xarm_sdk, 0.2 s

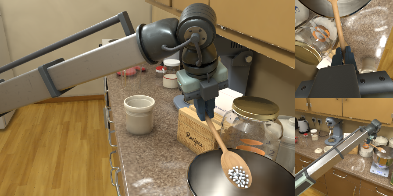R 849 -413 268, 26 23 -94, -96 0 -27, 10. Camera 608 -926 552, 18 89 -41, 98 -19 1
arm.set_servo_cartesian([848.9, -412.5, 268.1, -163.8, 12.6, -86.2])
arm.set_gripper_position(95)

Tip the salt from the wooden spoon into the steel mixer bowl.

arm.set_servo_cartesian([850.2, -426.7, 277.3, -160.5, 21.6, -87.2])
arm.set_gripper_position(0)
